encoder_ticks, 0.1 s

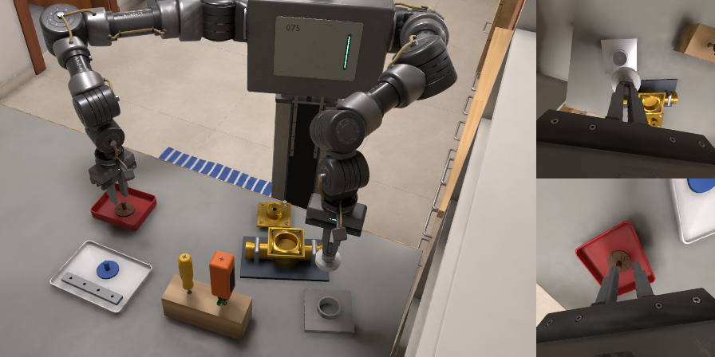R joints 100 71 -118 113 -71 -4 -109, 401 -480 83, 0 0 -100, 86 -51 0, 24. L joints 109 -5 -122 58 -71 34 -39, 627 56 224, 0 0 -100, -21 -98 0, 8. Torso joints 748. Base. Camera 1359 -41 1094, -73 -4 -69, -9 100 3
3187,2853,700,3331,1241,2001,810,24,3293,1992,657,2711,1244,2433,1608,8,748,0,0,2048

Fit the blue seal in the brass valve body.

3176,2780,721,3223,1236,2046,859,24,3293,1992,656,2710,1245,2434,1607,0,748,0,0,2048
